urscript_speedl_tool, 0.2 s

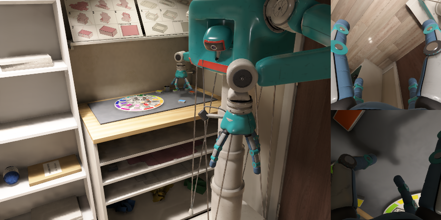R 93 480 1707, 0 100 0, -76 0 -65, 43, tips 0 -28 123, 94 0 111, 0 28 124, -96 0 109. L 171 352 581, 0 100 0, -44 0 90, 126, tips 0 73 123, 73 0 123, 0 -73 123, -73 0 123. Base. Camera 550, -1 35 94, 100 4 0

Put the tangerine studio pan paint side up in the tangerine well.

speedl(in_tool([0.028, -0.251, 0.034, 0.00, 0.00, 0.03]), a=5) # right
rq_move(169) # right
set_thumb([0.000, 0.000, 0.000]) # right
set_index([0.000, 0.000, 0.000]) # right
set_middle([0.000, 0.000, 0.000]) # right
set_ring([0.000, 0.000, 0.000]) # right
speedl(in_tool([0.000, 0.000, 0.000, 0.00, 0.00, 0.00]), a=5) # left
rq_move(0) # left
set_thumb([0.000, 0.000, 0.000]) # left
set_index([0.000, 0.000, 0.000]) # left
set_middle([0.000, 0.000, 0.000]) # left
set_ring([0.000, 0.000, 0.000]) # left
set_base([0.000, 0.000, 0.00])
